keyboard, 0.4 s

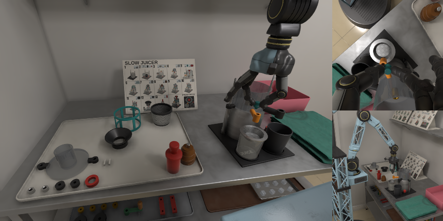R 323 260 512, -1 100 0, -85 -1 53, 10, tips 0 -18 175, 30 96 176, 0 16 178, -30 94 177. Camera 500, 1 51 86, 100 -1 0

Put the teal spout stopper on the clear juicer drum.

> d11 f10 w2 x10
